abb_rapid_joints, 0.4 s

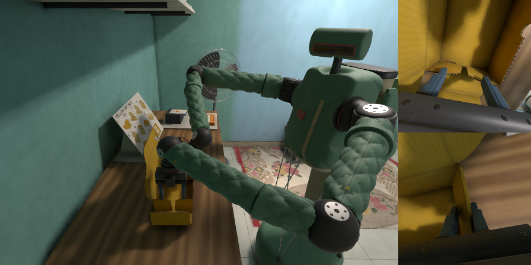R joints 100 31 -113 114 58 -77 108, 772 -62 49, 50 -15 -85, -29 -96 0, 26. L joints 80 36 -79 94 82 -95 -49, 836 133 85, 0 -1 -100, -96 28 0, 70. Torso joints 585. Base. Camera 939 815 689, -26 -86 -44, -96 29 0
T_ROB_R: MoveAbsJ [99.6,30.7,-112.9,113.6,57.6,-77.4,107.8], vmax, fine, tool0;
T_ROB_R: g_MoveTo 26.5;
T_ROB_L: MoveAbsJ [79.9,36.0,-79.3,94.0,82.1,-94.6,-49.4], vmax, fine, tool0;
T_ROB_L: g_MoveTo 70.3;
Set_torso [584.9];
Set_base [0.0,0.0,0.0];

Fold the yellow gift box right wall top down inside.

T_ROB_R: MoveAbsJ [98.8,31.5,-113.9,114.4,55.2,-77.4,108.4], vmax, fine, tool0;
T_ROB_R: g_MoveTo 12.5;
T_ROB_L: MoveAbsJ [79.5,36.0,-79.5,93.9,81.9,-94.3,-49.5], vmax, fine, tool0;
T_ROB_L: g_MoveTo 70.6;
Set_base [0.0,0.1,0.0];
